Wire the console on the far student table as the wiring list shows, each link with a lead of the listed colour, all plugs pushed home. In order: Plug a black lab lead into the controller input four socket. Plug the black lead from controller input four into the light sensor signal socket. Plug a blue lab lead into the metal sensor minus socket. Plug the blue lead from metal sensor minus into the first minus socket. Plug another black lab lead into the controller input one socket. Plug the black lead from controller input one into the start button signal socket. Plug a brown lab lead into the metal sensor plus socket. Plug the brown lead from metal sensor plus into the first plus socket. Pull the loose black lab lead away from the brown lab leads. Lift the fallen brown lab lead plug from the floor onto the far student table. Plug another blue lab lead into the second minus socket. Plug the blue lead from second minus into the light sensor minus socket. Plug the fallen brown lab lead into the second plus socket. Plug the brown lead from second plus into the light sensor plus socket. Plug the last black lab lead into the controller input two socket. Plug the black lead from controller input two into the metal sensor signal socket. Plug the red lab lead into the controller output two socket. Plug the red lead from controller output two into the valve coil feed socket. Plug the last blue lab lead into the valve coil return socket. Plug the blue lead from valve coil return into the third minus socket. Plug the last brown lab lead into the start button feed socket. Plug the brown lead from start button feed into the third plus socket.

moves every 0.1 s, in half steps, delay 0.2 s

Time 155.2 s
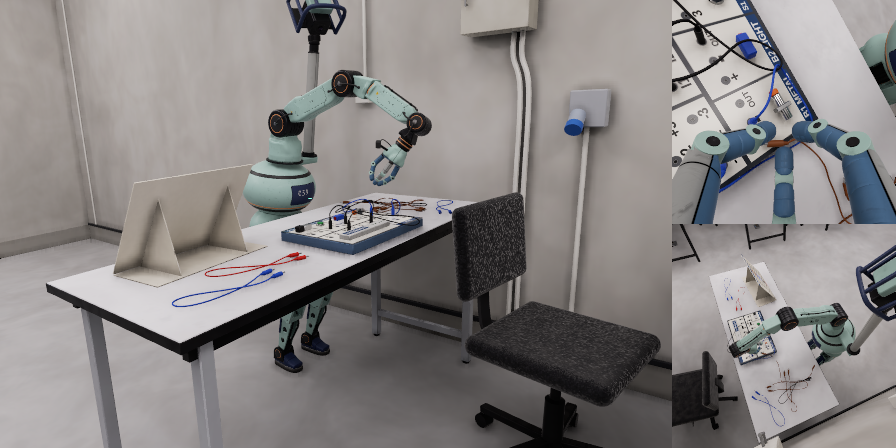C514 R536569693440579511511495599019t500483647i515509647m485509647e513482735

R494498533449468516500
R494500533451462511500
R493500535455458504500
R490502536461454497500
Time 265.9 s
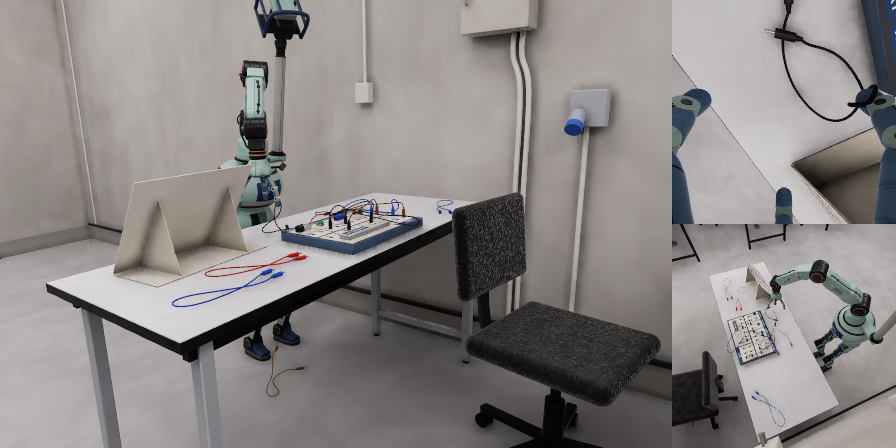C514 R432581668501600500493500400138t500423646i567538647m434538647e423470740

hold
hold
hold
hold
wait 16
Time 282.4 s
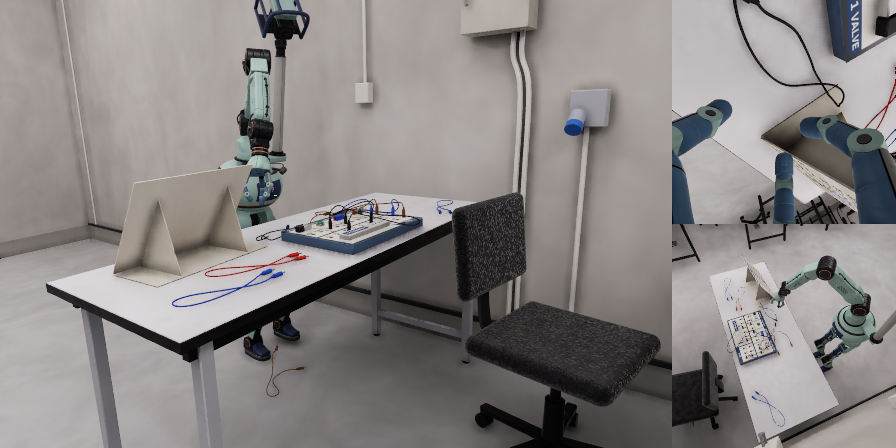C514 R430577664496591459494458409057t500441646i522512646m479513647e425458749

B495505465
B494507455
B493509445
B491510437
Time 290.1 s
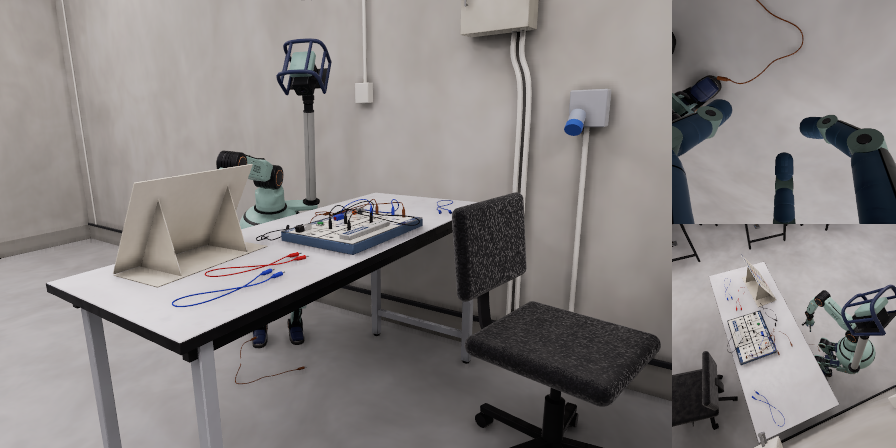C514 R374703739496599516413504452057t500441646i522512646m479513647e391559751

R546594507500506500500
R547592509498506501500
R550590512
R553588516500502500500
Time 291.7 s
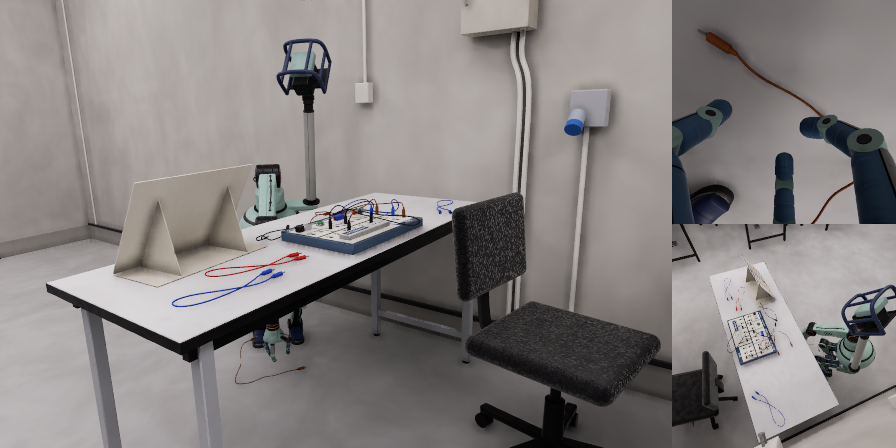C514 R425776749500599513411506456057t500441646i522512646m479513647e423629758

R536512510499502496500
R533510507499502496500
R531510507
R529510508499502498500
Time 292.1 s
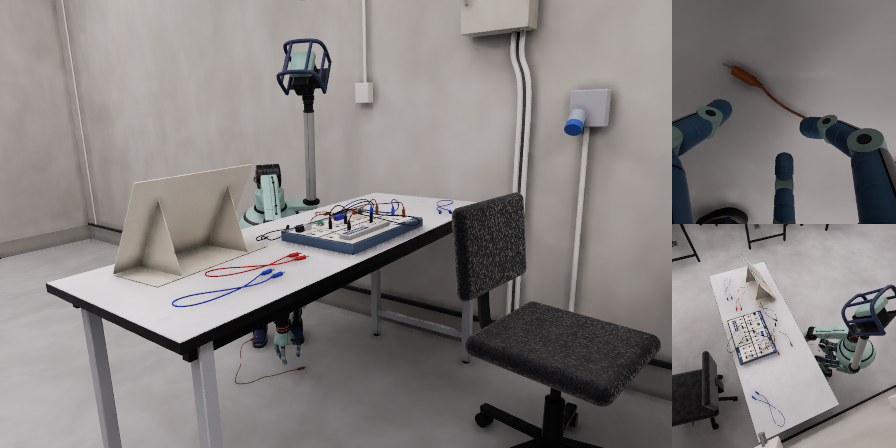C514 R435780752502599512410507457057t500441646i522512646m479513647e430633761

R518506505
hold
hold
R516514504
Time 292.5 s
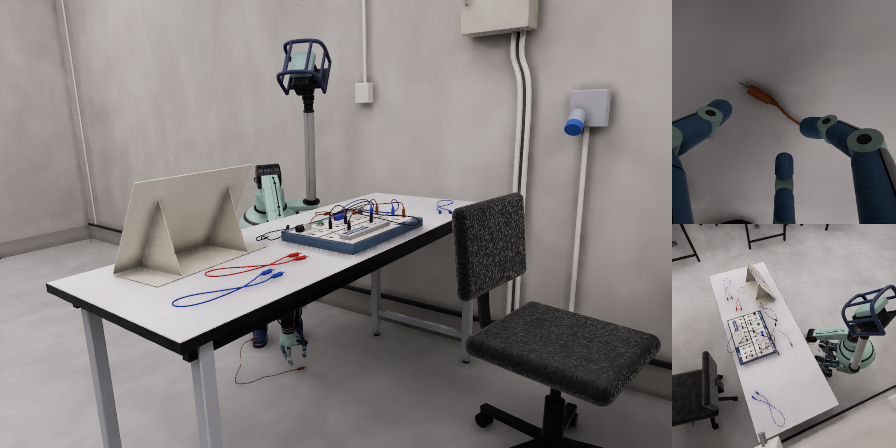C514 R441782753504599512409508459057t500441646i522512646m479513647e433635763

R533528507498500499500
R540530515496500499500
R541528517494500500500
R532526516
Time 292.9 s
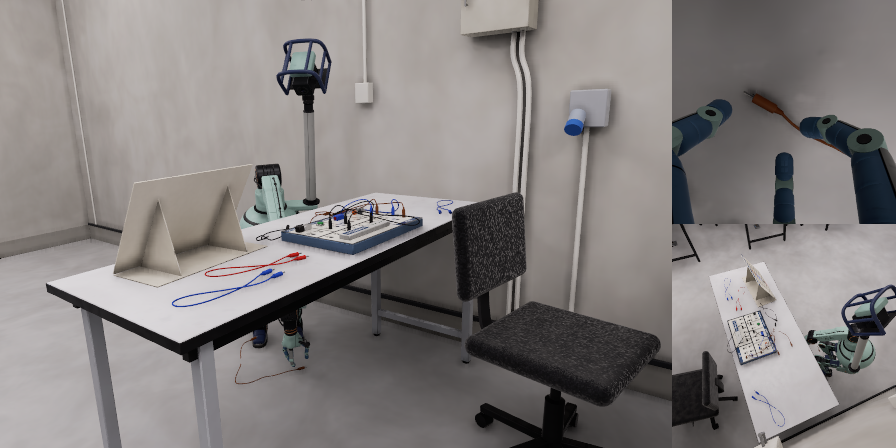C514 R445785754504599511409509459057t500441646i522512646m479513647e435639766

R522524512498500499500
R512522505
R504520501
R500516500
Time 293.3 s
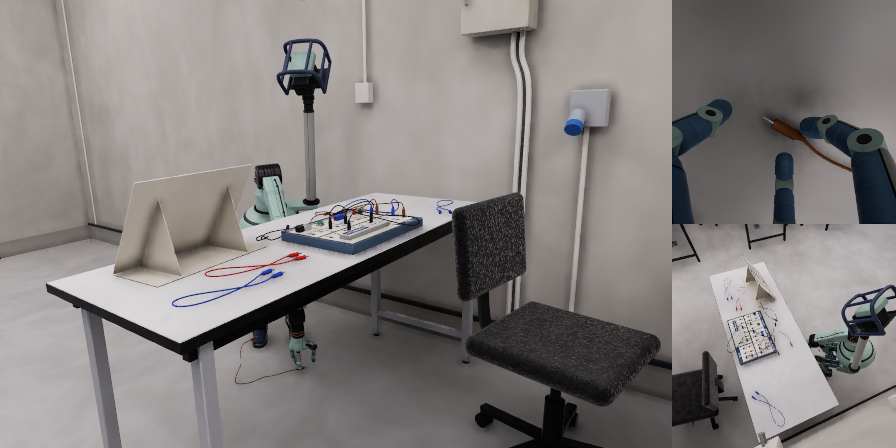C514 R451790757504600509409507458057t500441646i522512646m479513647e439645773

R500510500
R500506500
Ri501500501
Ri502500502
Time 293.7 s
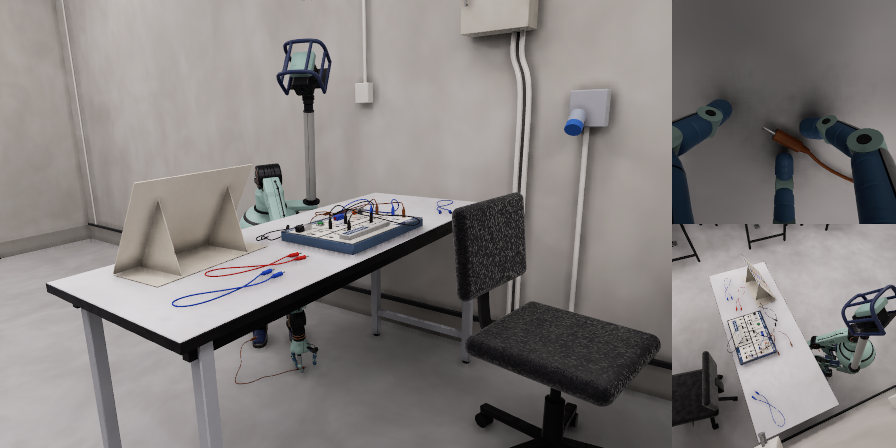C514 R453794757505600508409508458056t500441646i521512646m479513647e438649777

Ri503501503
R499502502500500500500i503501504
R500504506495500497500i504501504
R498504509493500496500i506502503
Ri508502503
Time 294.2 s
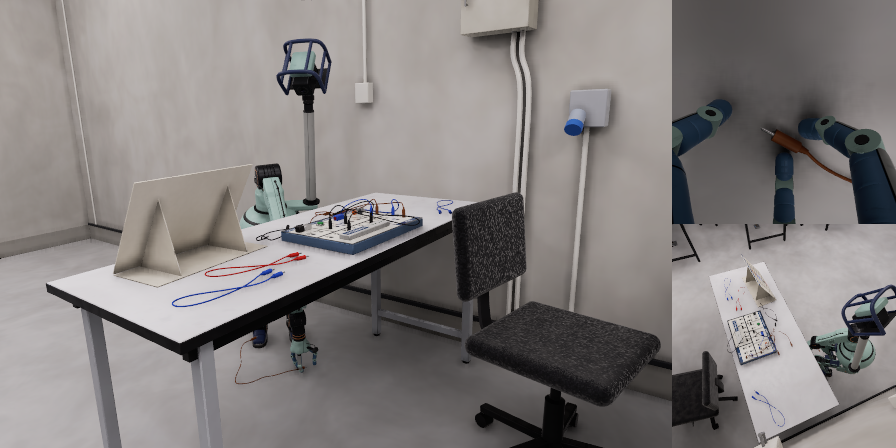C514 R452794757505600507409507458056t500441646i520512647m479513647e438649777

R497506505i509502501
Ri509503500
Ri508503499
Ri505503499m508495500
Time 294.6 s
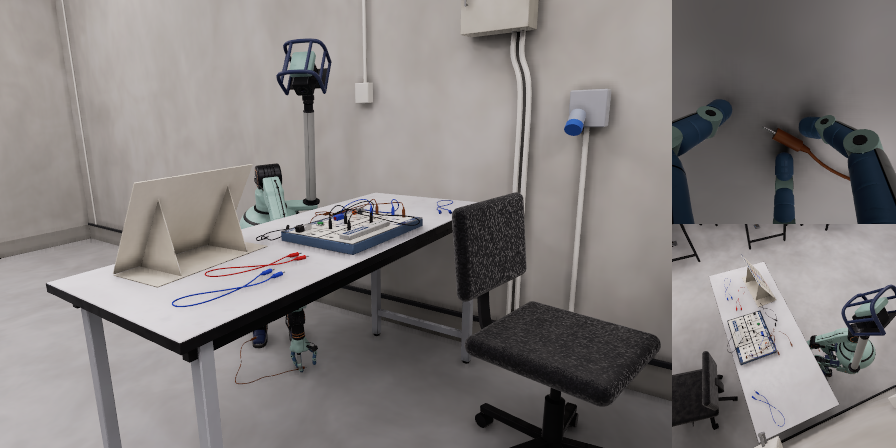C514 R452794757506600503410507458056t500441646i521512648m479513647e438647775

R500502500500500500500i491495501m515491494
Ri489495501m516490491
Ri490495501m513492491
hold
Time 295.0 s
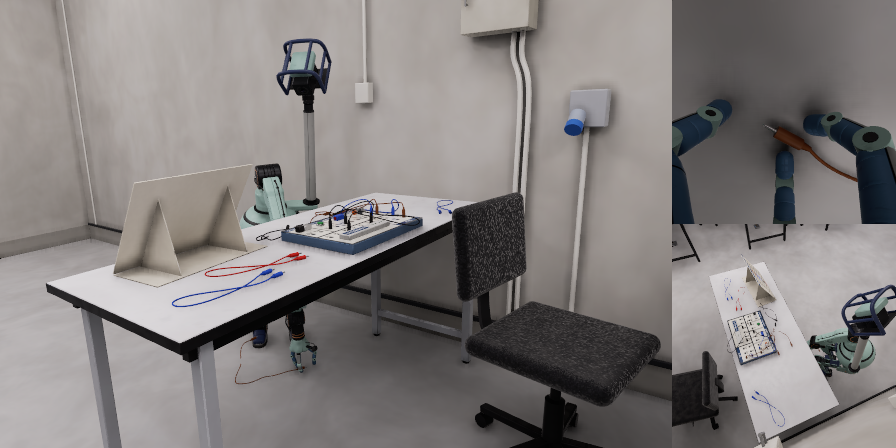C514 R452794758506600503409507458055t500441646i525513646m483510646e438648775

hold
hold
hold
hold
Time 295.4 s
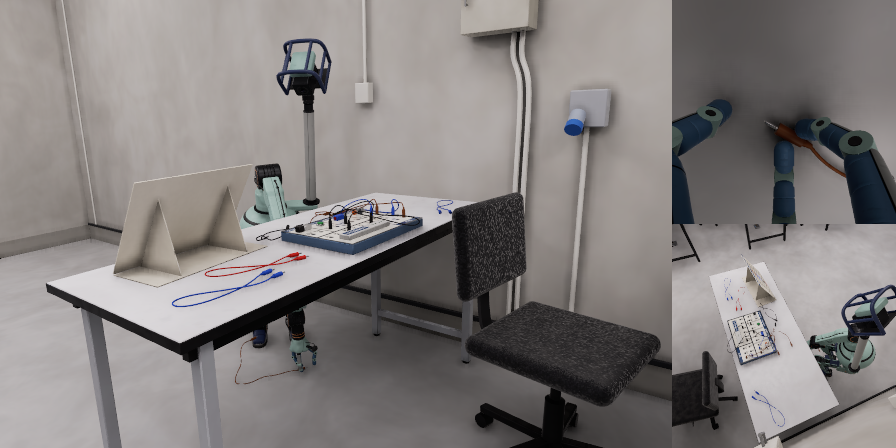C514 R452794757506600503409507458040t500441646i518510648m496503638e438647775

hold
hold
R500502506
R499496504
R496488501504500501500
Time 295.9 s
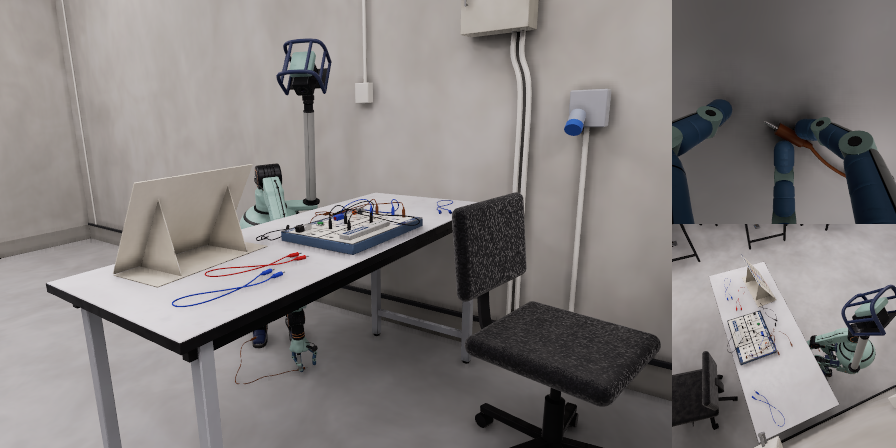C514 R452794757506600502409507458040t500441646i518510648m496502638e438647775

R491478497504500501500
R484468490507500502500
R478464488507500502500
R483476493
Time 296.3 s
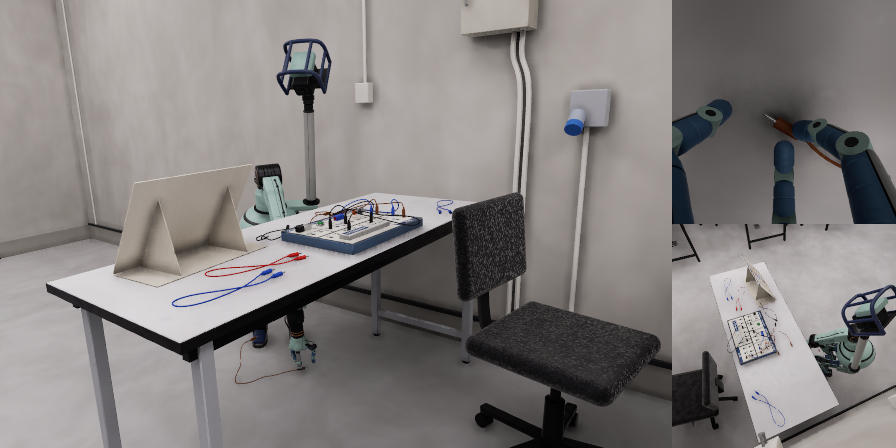C514 R451790757506600505410508458038t500441646i515508647m496502638e438644772

R493492498
hold
hold
hold
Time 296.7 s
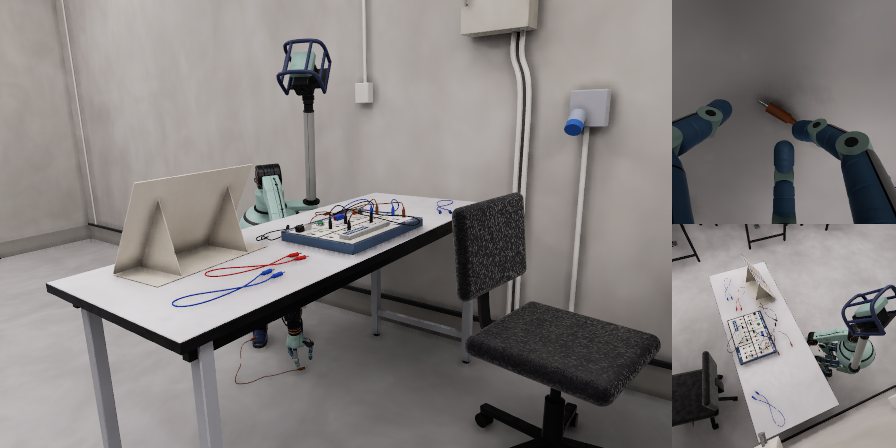C514 R448786756505600507409508458038t500441646i515508647m496502638e437639767

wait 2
Ri507504499m489506507
Rm483510509
Ri506504499m484509508
hold
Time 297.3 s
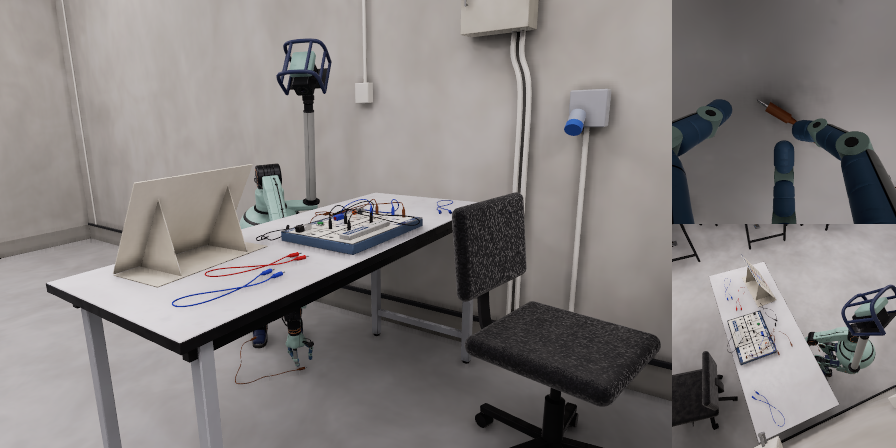C514 R448786756505600508409508458040t500441646i516509647m495503639e437639767

hold
hold
hold
hold
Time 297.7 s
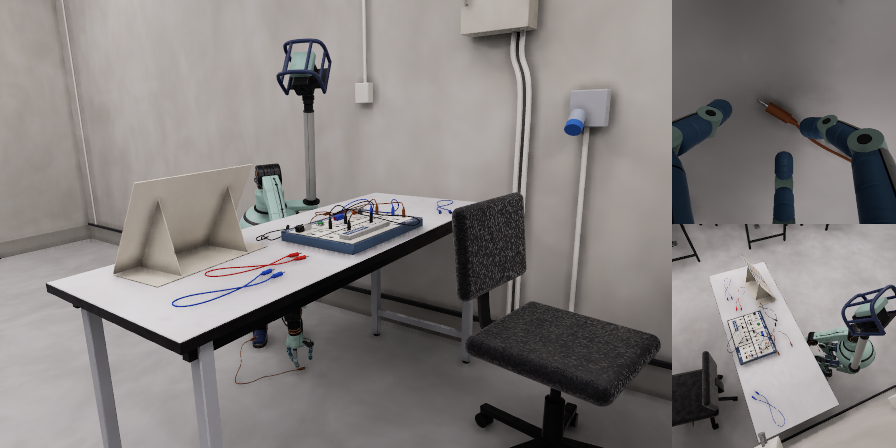C514 R448786756505600508409508458056t500441646i522513646m480512646e437639767

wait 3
R513510500498504501500
R525520501496508499500
R523524501493506498500
R516522504495502497500
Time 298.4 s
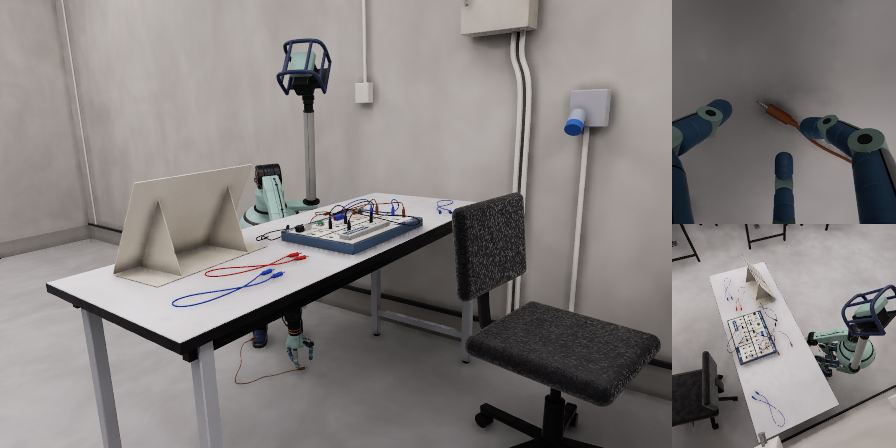C514 R449787756505600507409508459056t500441646i522513646m479512646e438640768

R507520504495500497500
R502516501
R500512500
R499508498
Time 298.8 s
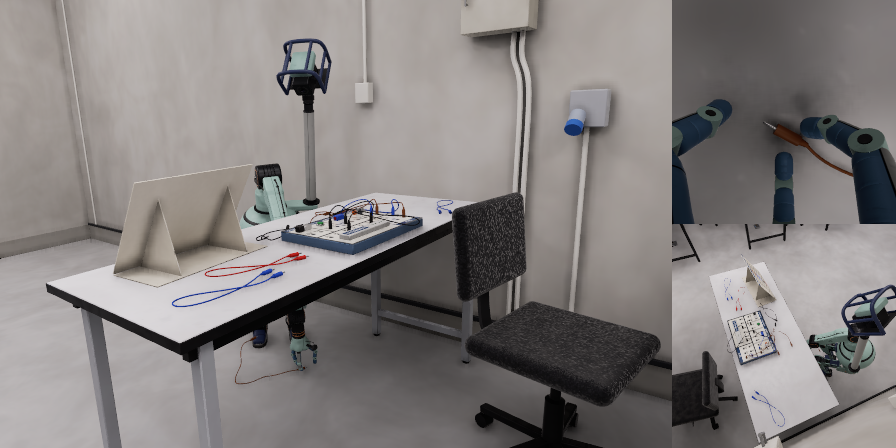C514 R453792756507600503408507461056t500441646i522513646m479512647e439645773

R500504500
hold
hold
hold
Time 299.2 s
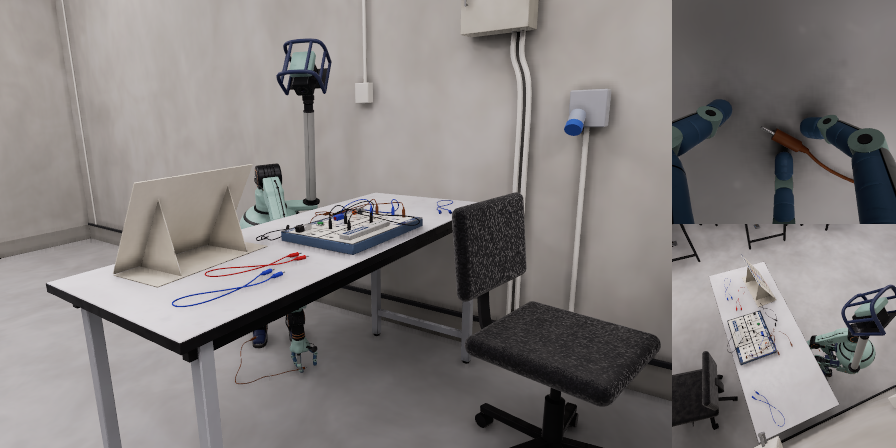C514 R453794756507600503408507461056t500441646i522513646m479512647e438648775

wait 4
R499502502
R497502505
R499502504
hold
hold
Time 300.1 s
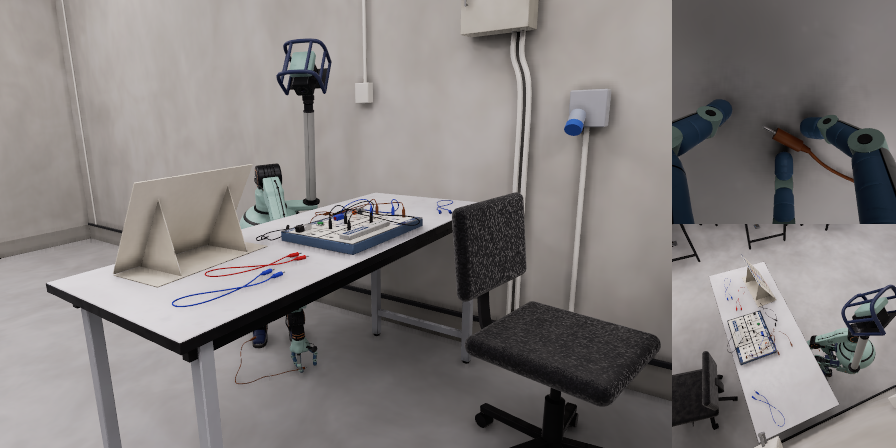C514 R453794757507600502408507461056t500441646i522513646m479512646e438648776

Rm498500500
Rm498500501
Ri492495500
Ri486491495m499500500
Ri483490491m507496500
Ri483490490m513492496
